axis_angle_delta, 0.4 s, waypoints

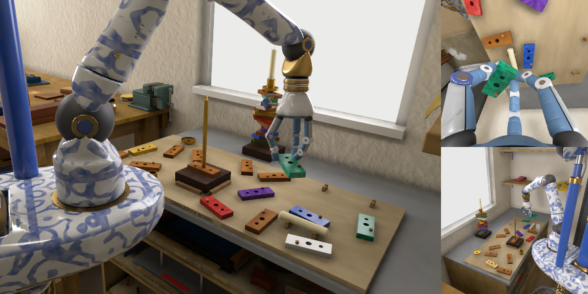R 505 -134 193, -4 -17 -98, 95 -32 2, 25, tips 0 -43 149, 7 6 147, -8 5 148. Base. Camera -49 -721 499, 48 80 -36, 87 -49 5

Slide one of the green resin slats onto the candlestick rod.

position: -4.1 10.9 7.0; rotation: -0.02 0.04 1.00 27.9; gripper: 1.0; thumb: 0.0 1.9 -0.4; index: -0.6 -1.4 -0.6; middle: 0.5 -1.3 -0.6
base: 0.0 0.0 0.0
